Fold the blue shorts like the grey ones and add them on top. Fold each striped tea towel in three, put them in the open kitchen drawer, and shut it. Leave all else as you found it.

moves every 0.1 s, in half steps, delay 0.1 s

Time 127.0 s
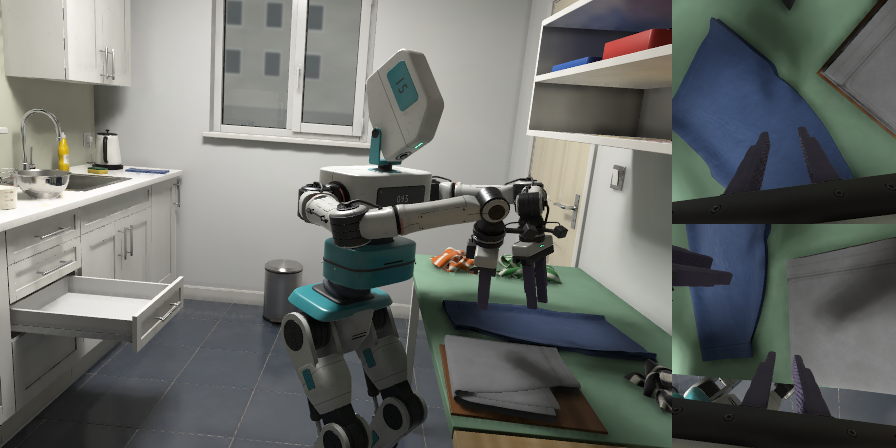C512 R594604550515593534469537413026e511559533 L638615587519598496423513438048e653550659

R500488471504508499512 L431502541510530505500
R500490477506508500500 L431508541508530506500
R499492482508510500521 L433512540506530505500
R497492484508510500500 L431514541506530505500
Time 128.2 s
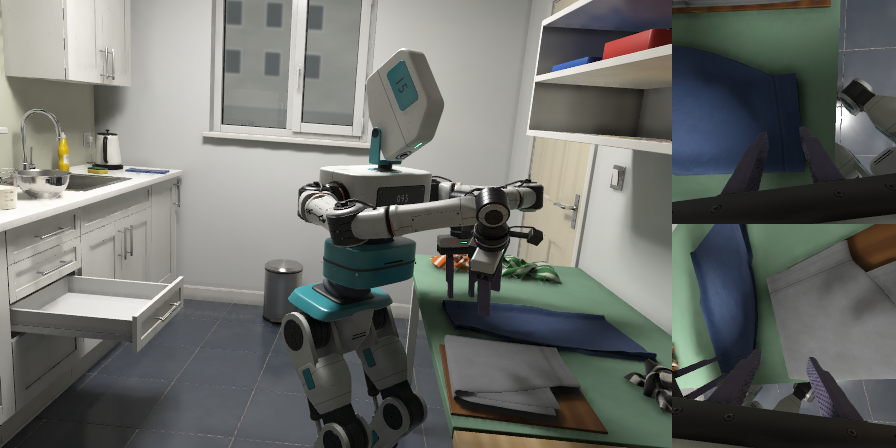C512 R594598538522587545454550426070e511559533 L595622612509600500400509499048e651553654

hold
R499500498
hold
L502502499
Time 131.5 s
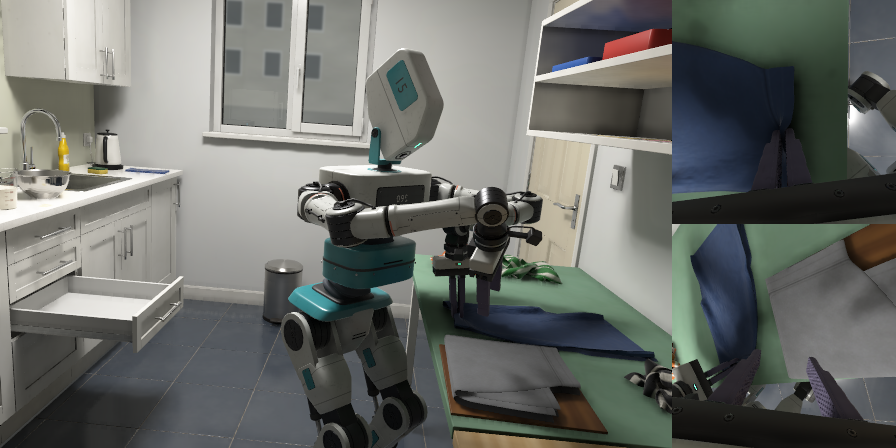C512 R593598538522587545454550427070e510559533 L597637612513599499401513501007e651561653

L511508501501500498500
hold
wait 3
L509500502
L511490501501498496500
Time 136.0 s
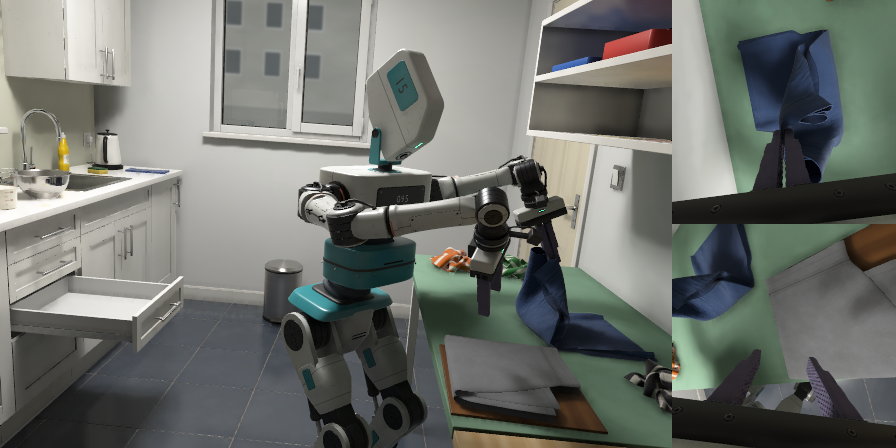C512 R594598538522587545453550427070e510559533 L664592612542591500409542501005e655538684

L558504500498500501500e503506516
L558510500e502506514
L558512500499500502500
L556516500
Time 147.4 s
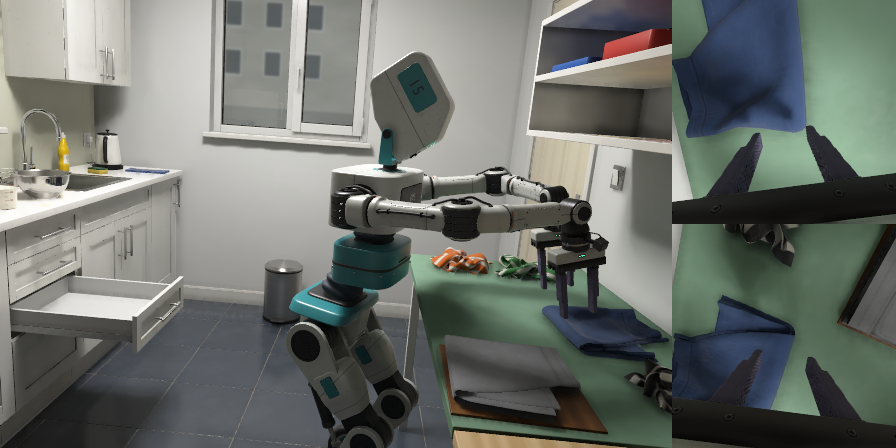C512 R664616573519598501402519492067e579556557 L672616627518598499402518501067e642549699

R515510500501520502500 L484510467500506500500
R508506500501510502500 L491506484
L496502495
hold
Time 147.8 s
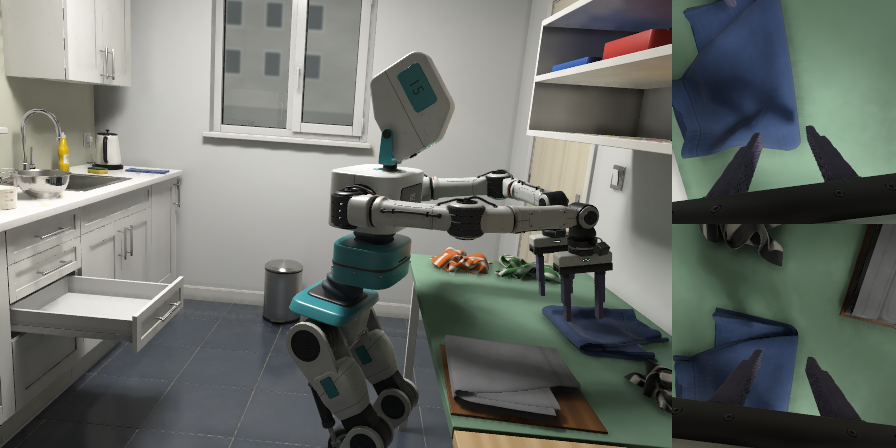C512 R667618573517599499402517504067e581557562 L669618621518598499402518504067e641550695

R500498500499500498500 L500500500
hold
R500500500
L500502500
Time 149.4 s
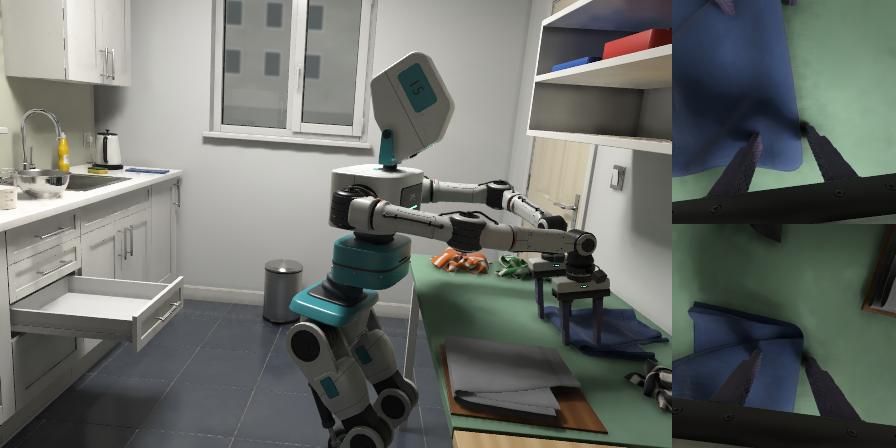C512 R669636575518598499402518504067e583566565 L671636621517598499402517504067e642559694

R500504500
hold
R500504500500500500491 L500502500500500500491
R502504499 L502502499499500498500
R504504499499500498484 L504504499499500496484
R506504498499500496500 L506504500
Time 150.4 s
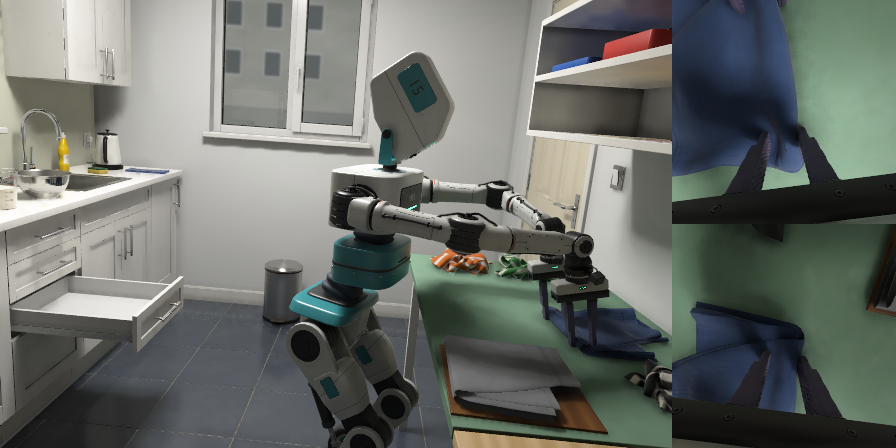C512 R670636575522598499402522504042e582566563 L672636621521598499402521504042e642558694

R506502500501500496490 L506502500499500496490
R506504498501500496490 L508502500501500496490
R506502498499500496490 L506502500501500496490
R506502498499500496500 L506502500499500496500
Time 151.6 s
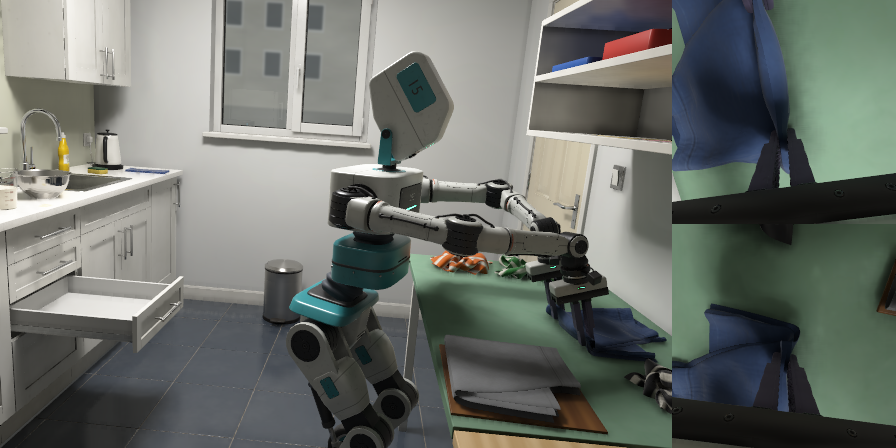C512 R673635575530595499405530504011e580567559 L674636621530595498405530504011e642558695

hold
hold
hold
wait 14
R498500501501500496500 L501498504501498496500
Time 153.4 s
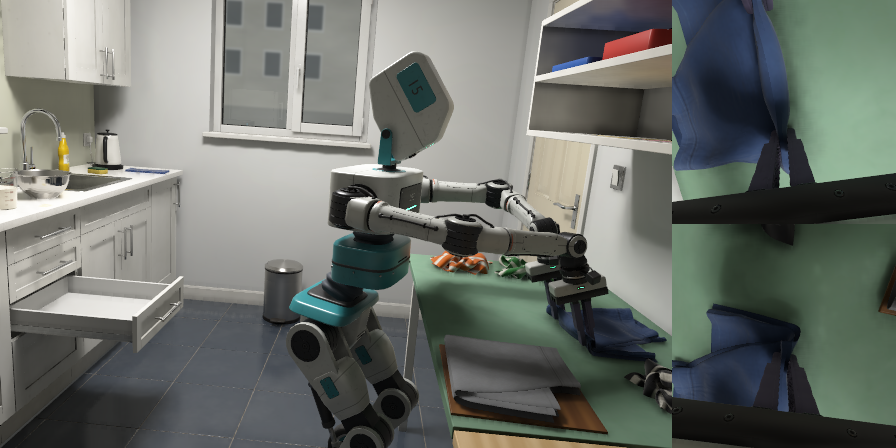C512 R673635575531595498405531504011e580566559 L674636620531595498405531504011e642558695

R492488500500500492500 L495484504502498491500
R485472500501498487500 L487470504501498487500
R480456502500498485500 L478458502500498485500e498468501
R476450503500500485500 L475450501500500485500e497462503
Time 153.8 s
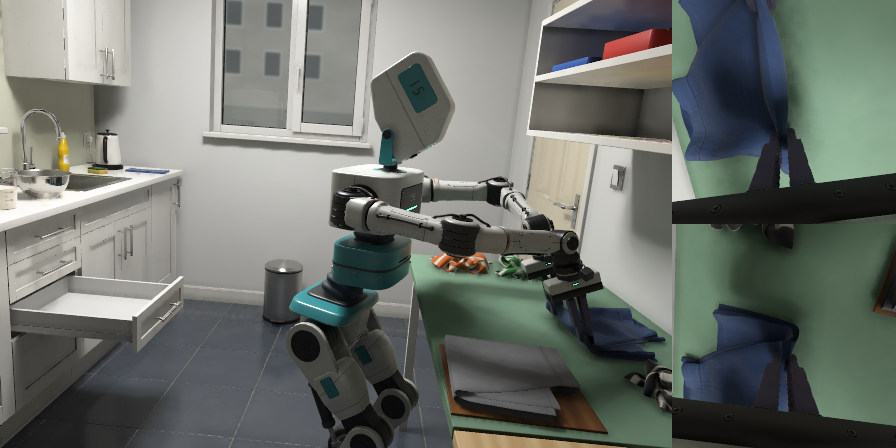C512 R670630575539592499408539503010e574564549 L672630621539592498408539503011e642553696

R478450502501500487500 L477450500501500487500
R478452502501500487500 L480452502501500487500
R480450502499500488500 L479450500501500487500
R480450502499500488500 L480450502500502485500
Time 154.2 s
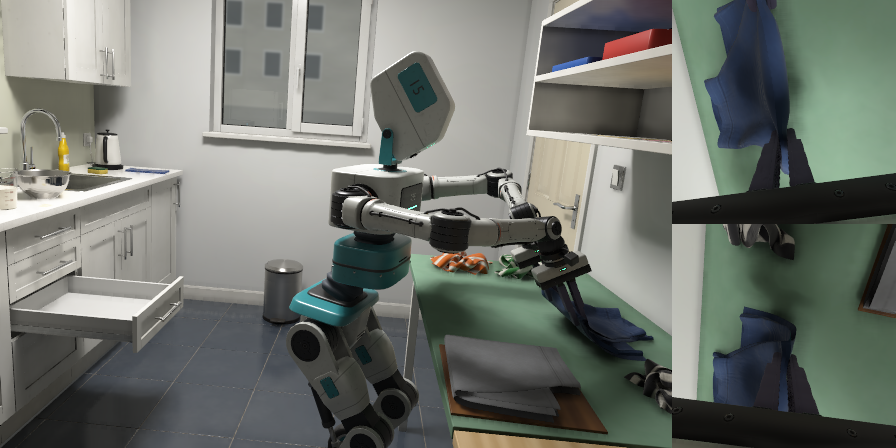C512 R666619576549587498413549503010e566560541 L667619621548588498412548503010e641547696

R480452502501502487500 L482450501500502485500
R479452500501502487500 L482450501499500488500
R477452500499500488500e471474479 L479450500499500488500
R477450500499502488500e474474481 L482452501501502487500e491468496
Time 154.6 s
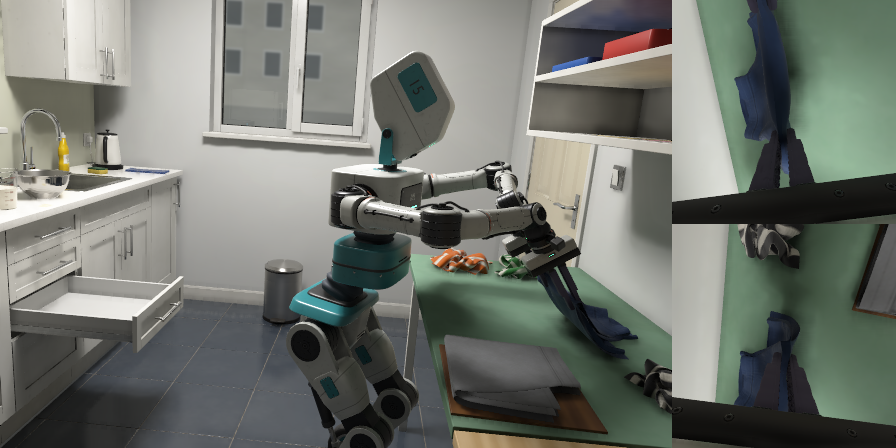C512 R661608576557582497418557503010e560555536 L663608621557582497418557503010e640542696

R478452502499504490500 L484450503501504489500e491466498
R478452502500506492500 L484452503500504492500e493472504
R476454503500506492500 L484454503500504492500e492474507
R476452503500506492500 L486452502499506490500
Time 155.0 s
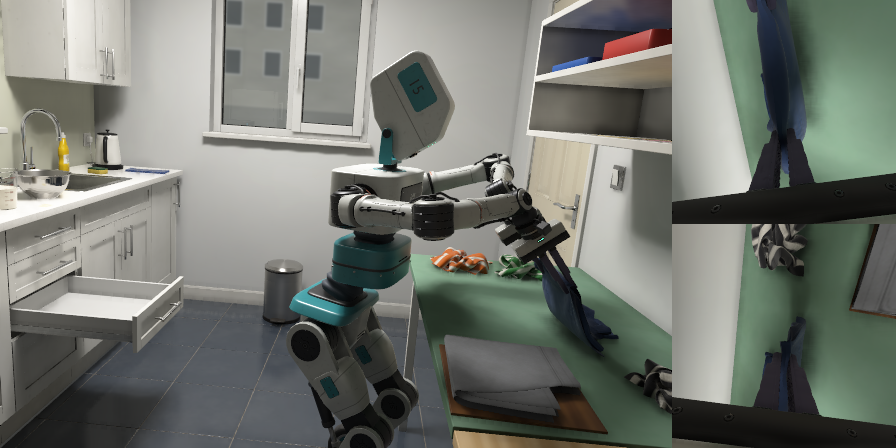C512 R656598576563578495423563506010e555551533 L659598622562578495422562506010e638535697

R475452501500506492500 L485450500499506490500
R475452501498506492500 L486452502499506490500
R476452503498506492500 L486452502499506490500
R476452503500506492500 L486452502499506490500
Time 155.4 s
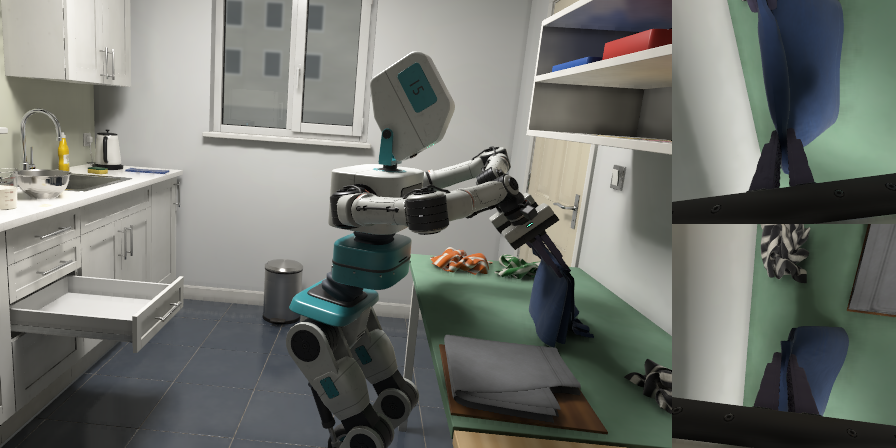C512 R650587577567573491427568509010e551547531 L656587622567573491427568509010e636530698

R476454503500506492500 L485452500500506492500
R476452503498508492500 L487452499500508492500
R474452503498512492500 L492452500500510492500
R474454505498516494500 L498452501498514492500e492478529
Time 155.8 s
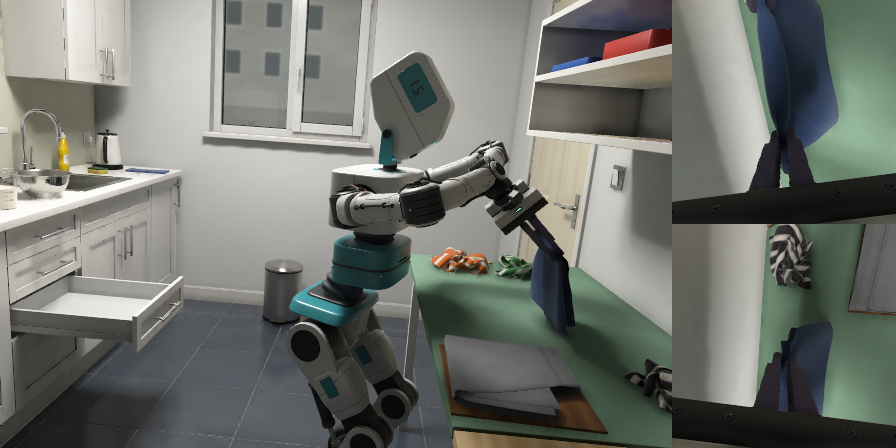C512 R645577577571569486432572513010e548543531 L653577622571569487432572513010e634525700

R474454505499518496500 L501454498498518494500
R475454507499518496500 L501454498498520494500
R474454505499518496500 L501454498498520494500
R473454506499520496500 L503452497498520494500
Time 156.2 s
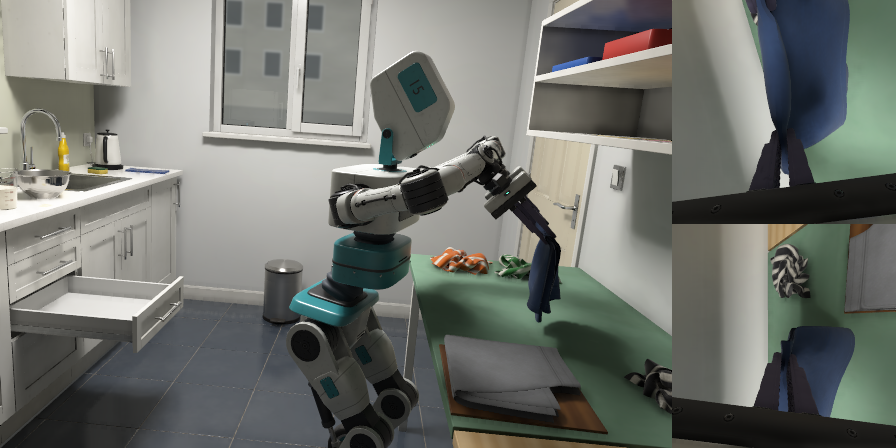C512 R639567578571567476437575521010e550536534 L654567622571566476437575521010e633523708

R473454508499518496500 L503454495499518496500
R479462506497516497500 L501462498499516496500
R484474503497512497500 L499470498499512496500
R492486502499506498500 L500484500
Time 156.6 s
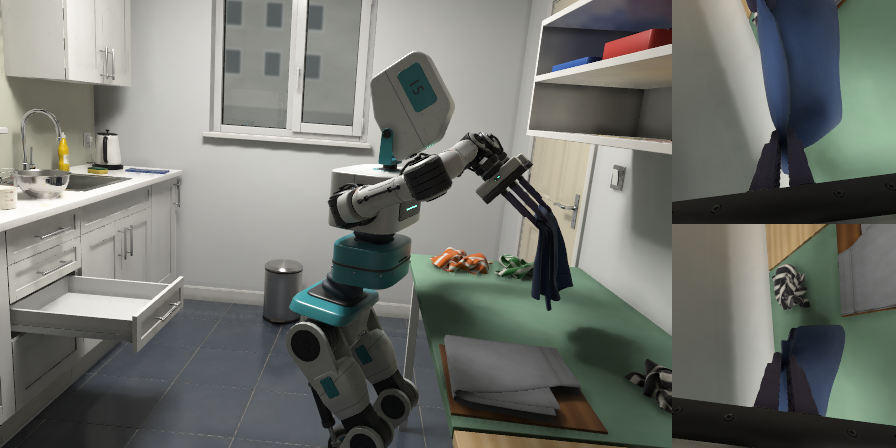C512 R635559580569564467442577527010e552530538 L654559621569564467442576528010e632522714

hold
hold
hold
hold
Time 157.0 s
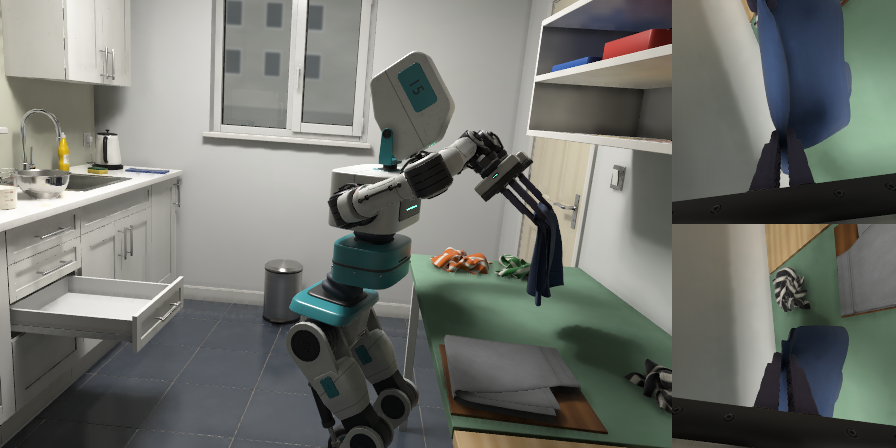C512 R634558580569564467442577528010e552530538 L654558621569564467442577528010e632522714

hold
hold
hold
hold
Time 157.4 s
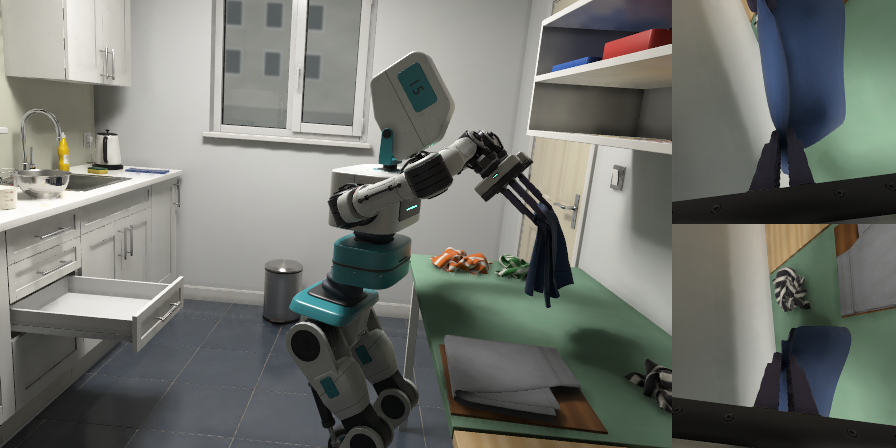C512 R634558580569564467442577528010e552530538 L654558621569564467442577528010e632522714

hold
hold
hold
hold
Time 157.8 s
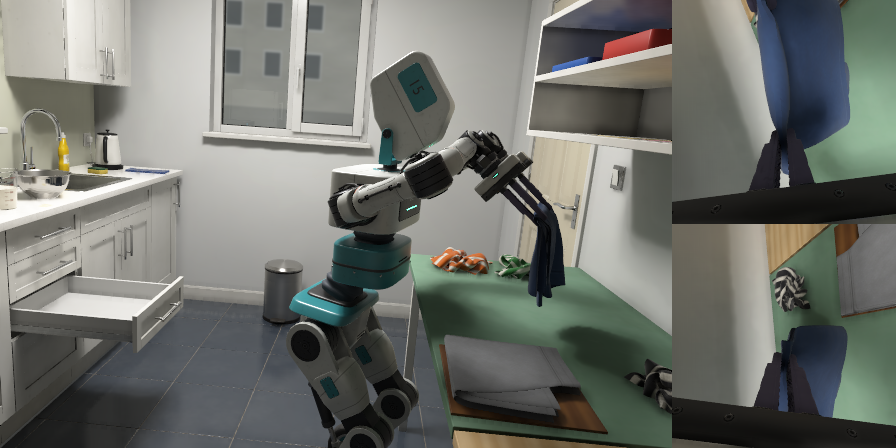C512 R634558580569564467442577528010e552530538 L654558621569564467442577528010e632522714

hold
hold
hold
hold
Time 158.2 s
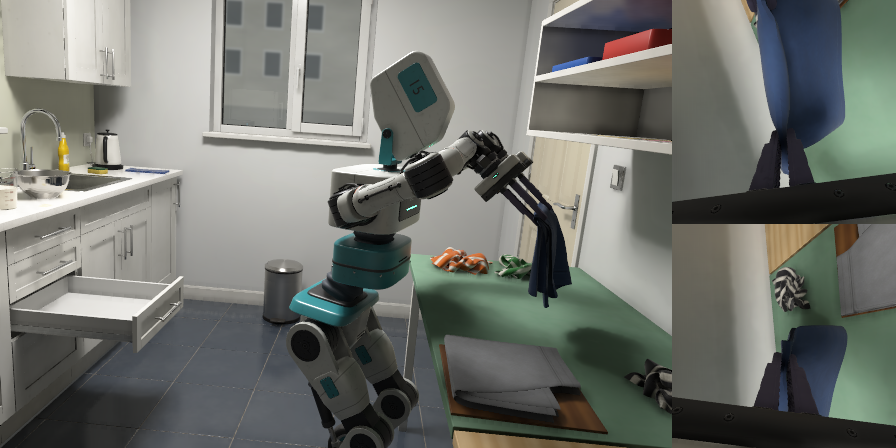C512 R634558580569564467442577528010e552530538 L654558621569564467442577528010e632522714

hold
hold
hold
hold
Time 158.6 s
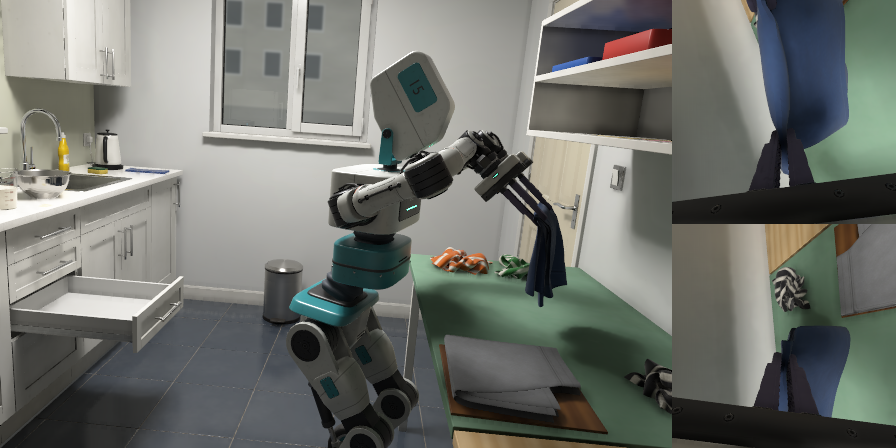C512 R634558580569564467442577528010e552530538 L654558621569564467442577528010e632522714

hold
hold
hold
hold
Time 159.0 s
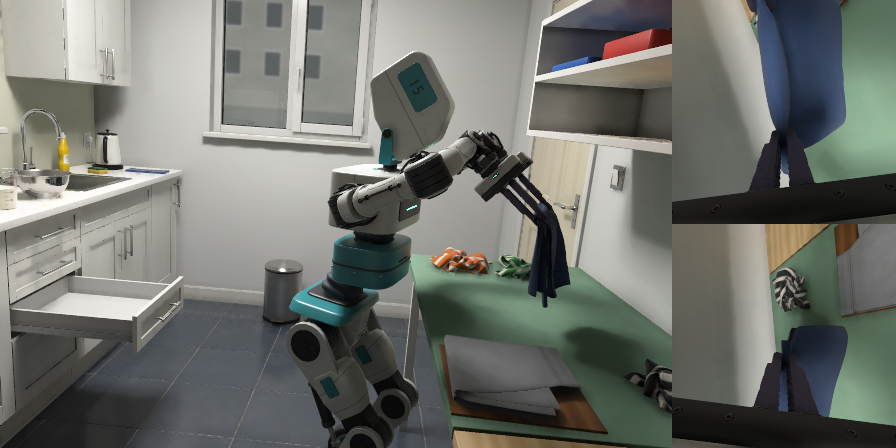C512 R634558580569564467442577528010e552530538 L654558621569564467442577528010e632522714

hold
hold
hold
hold
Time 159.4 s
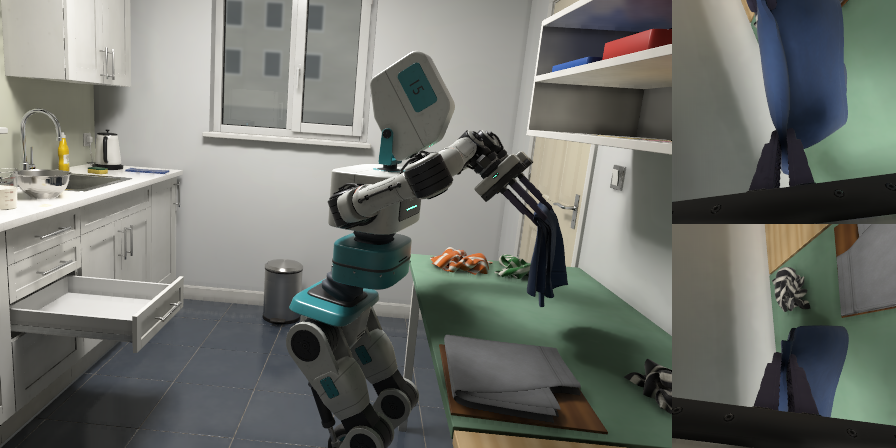C512 R634558580569564467442577528010e552530538 L654558621569564467442577528010e632522714

hold
hold
hold
hold
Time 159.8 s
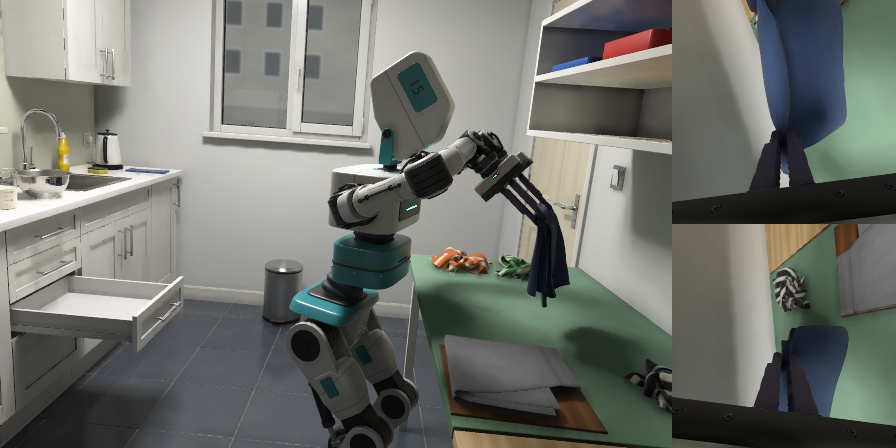C512 R634558580569564467442577528010e552530538 L654558621569564467442577528010e632522714

hold
hold
hold
hold
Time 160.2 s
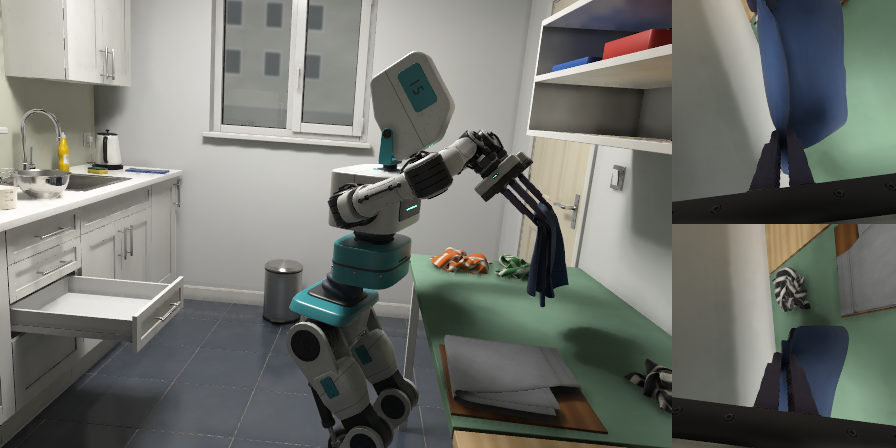C512 R634558580569564467442577528010e552530538 L654558621569564467442577528010e632522714

hold
hold
hold
hold
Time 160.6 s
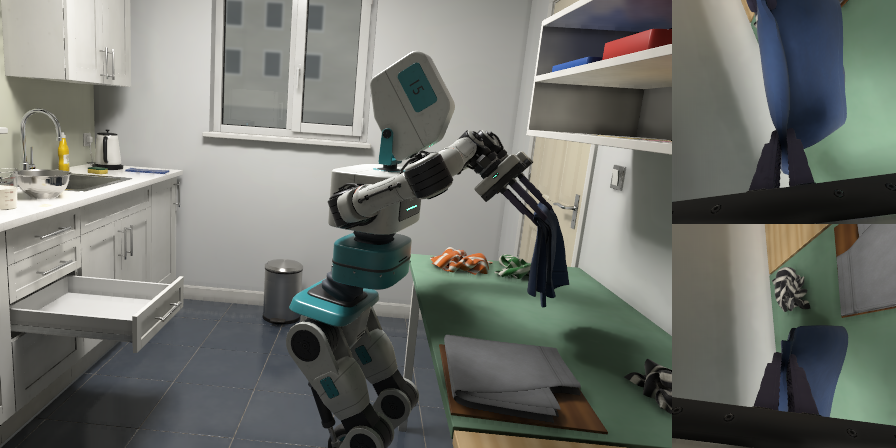C512 R634558580569564467442577528010e552530538 L654558621569564467442577528010e632522714

hold
hold
hold
hold
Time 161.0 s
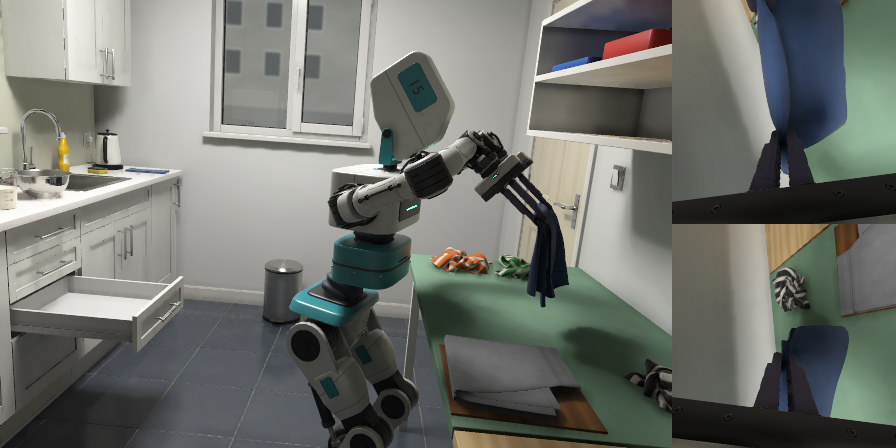C512 R634558580569564467442577528010e552530538 L654558621569564467442577528010e632522714

hold
hold
hold
hold
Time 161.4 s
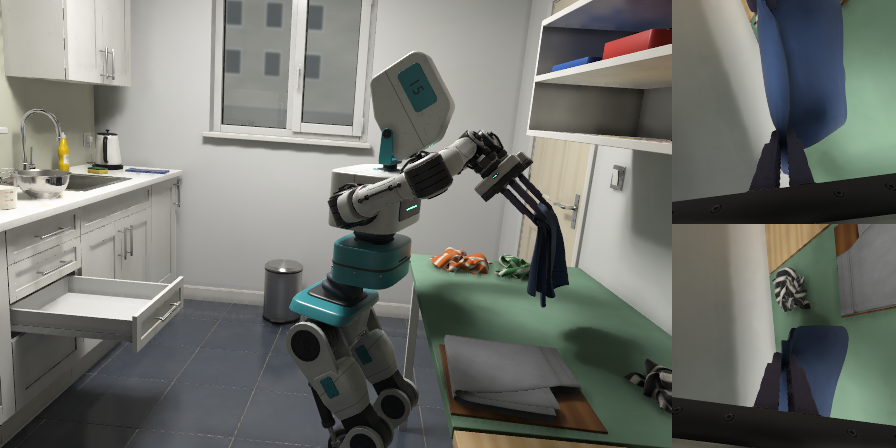C512 R634558580569564467442577528010e552530538 L654558621569564467442577528010e632522714

hold
hold
hold
hold
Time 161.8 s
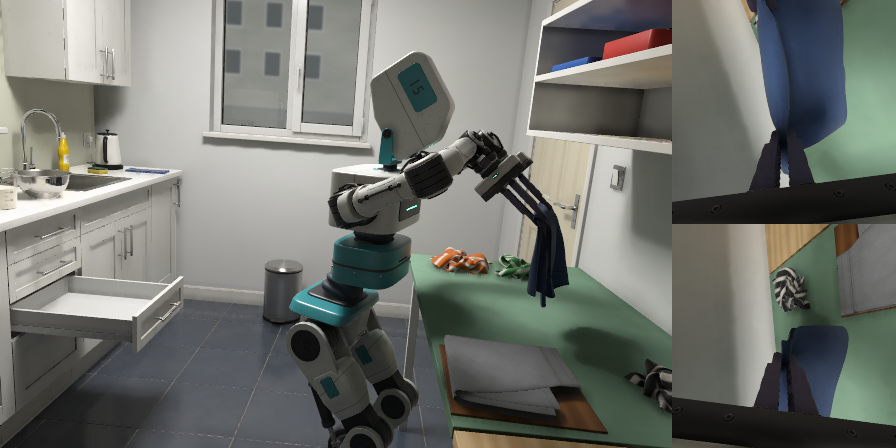C512 R634558580569564467442577528010e552530538 L654558621569564467442577528010e632522714

hold
hold
hold
hold
hold
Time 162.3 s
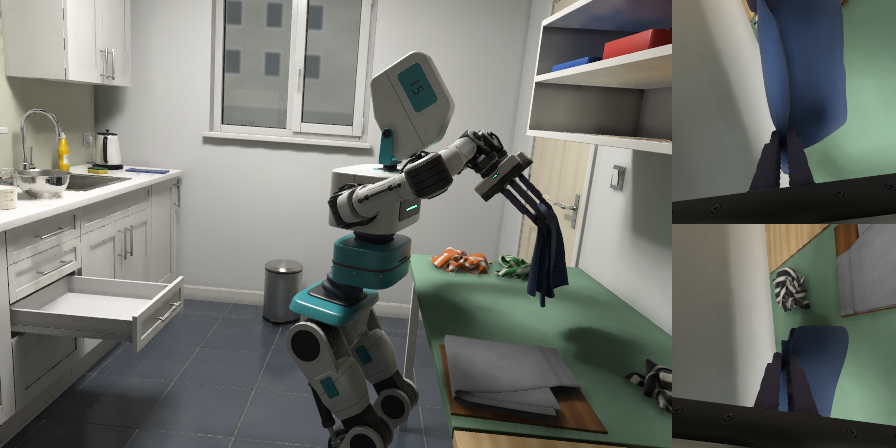C512 R634558580569564467442577528010e552530538 L654558621569564467442577528010e632522714

hold
hold
hold
B497500497
B488500486
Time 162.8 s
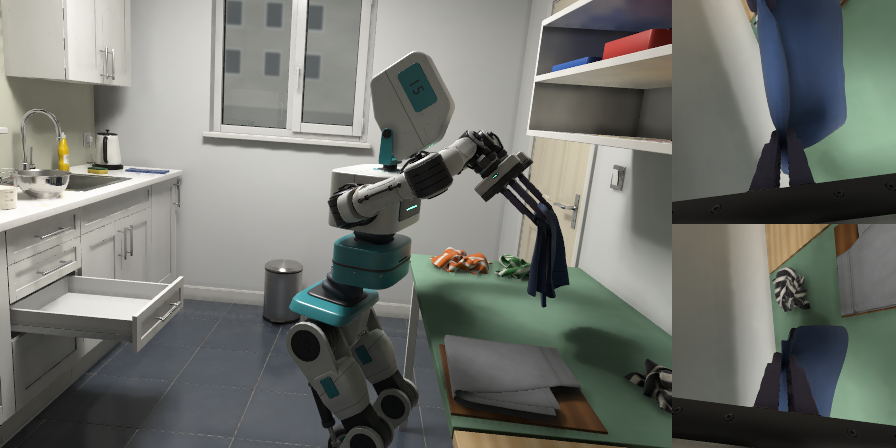C512 R634558580569564467442577528010e551530538 L654558621569564467442577528010e632522714

B473501471
R493496498 L496496499499502498500 B459501457
L494494500 B449502446
L496496499 B443503439
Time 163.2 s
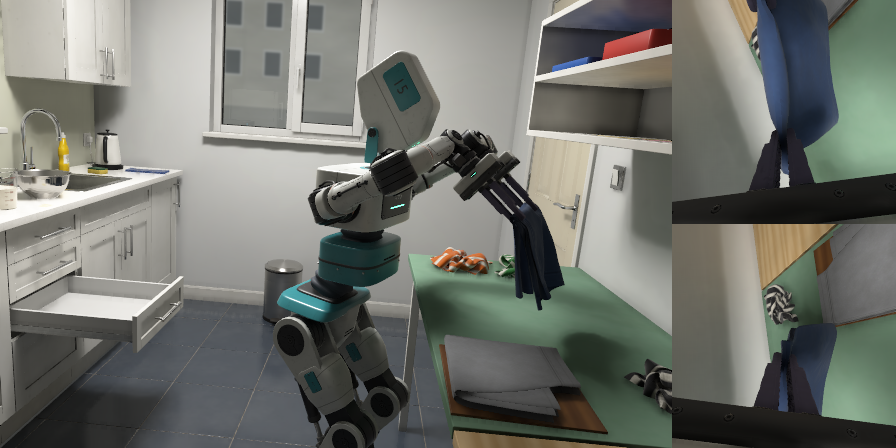C512 R610558575565564459446577535010e522530543 L635558613564564458446577535010e624522709

R498498501500502500500 B441504437
B444503440
B450503447
R502502499 B460502457
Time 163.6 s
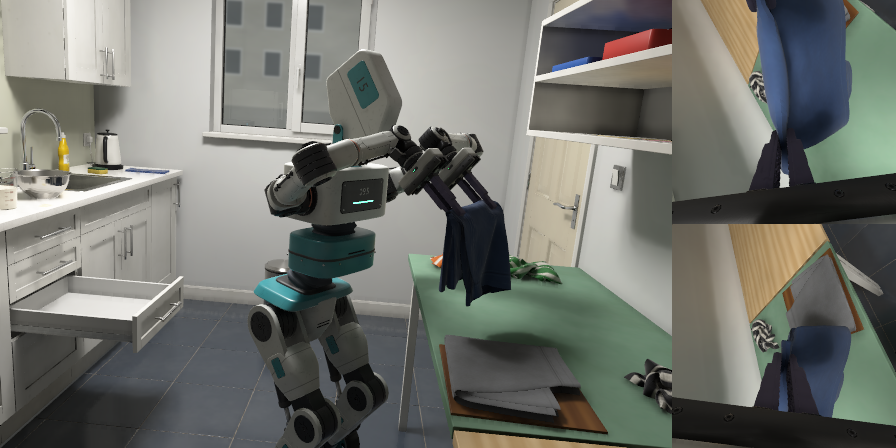C512 R572558574556564447454577544010e481530559 L604558607556564447454577544010e611522703

B473501471
R504502499 L504502501 B488500486
R506502498 L506502500 B499500493
B502500489
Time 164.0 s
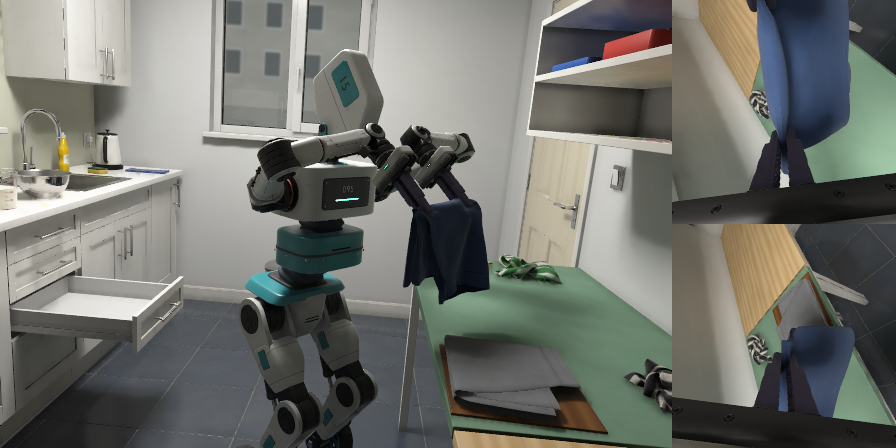C512 R561558575552564444456577547010e469530565 L594558607553564444456577547010e607522702

B501500479
L496498499 B500500469
R496498499 L496498499 B499500459
B499500450
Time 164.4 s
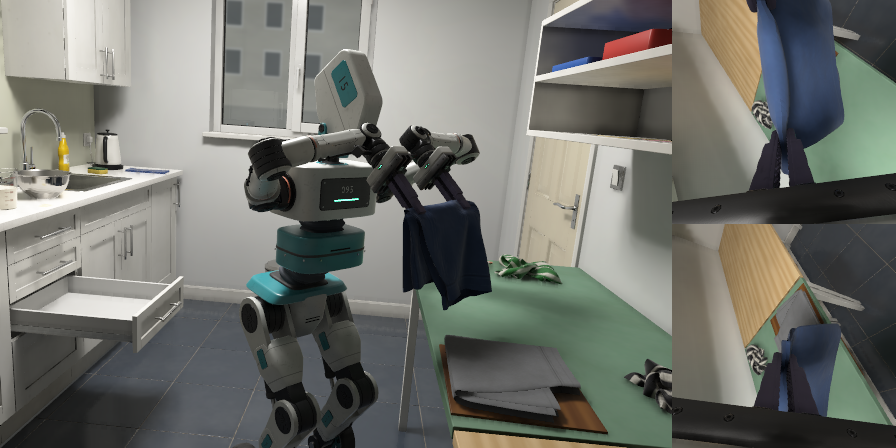C512 R551558569547564440461577551010e459530567 L587558597547564440461577550010e608522691

B500500442
B500500436
L499500498 B500500431
R498500501 B500500426
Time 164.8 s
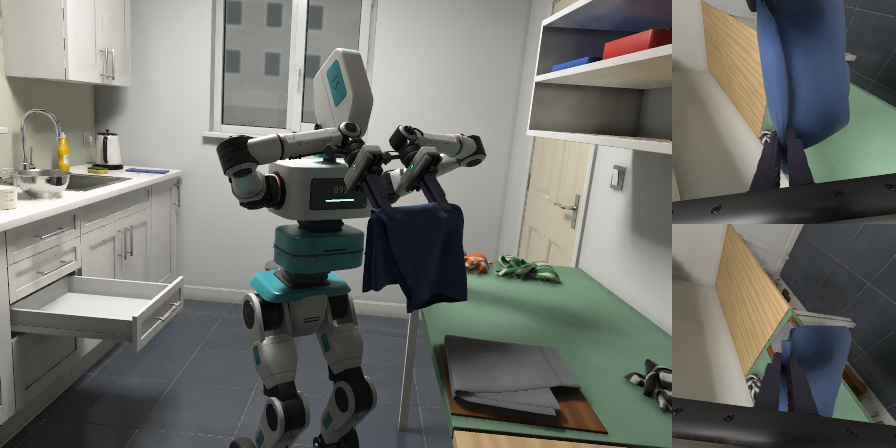C512 R528558559535564432471577557010e437530575 L569558580535564432471577557010e607522668

L498498501 B500500423
B500500421
B500500420
B500500420
